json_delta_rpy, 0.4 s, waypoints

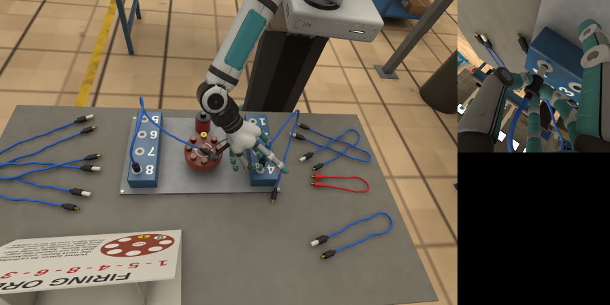R 629 -195 906, 24 65 -72, -91 42 7, 16, tips 0 -16 146, 89 -28 145, 9 13 146, -9 13 145, -94 -30 144. Base. Camera 1016 -358 1537, -54 9 -84, -2 99 12

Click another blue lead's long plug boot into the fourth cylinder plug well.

{"arm": {"position": {"x": 0.8, "y": 3.5, "z": -1.2}, "grip": 0.01, "thumb": {"thumb_x": -1.0, "thumb_y": 9.0, "thumb_z": -5.0}, "index": {"index_x": 0.9, "index_y": -0.3, "index_z": -0.7}, "middle": {"middle_x": -4.5, "middle_y": -3.2, "middle_z": -2.1}, "ring": {"ring_x": 7.0, "ring_y": -11.6, "ring_z": -7.7}, "little": {"little_x": 0.1, "little_y": 0.1, "little_z": 0.1}}, "base": {"forward": 0.1, "left": -0.8, "turn_left": 0.0}}
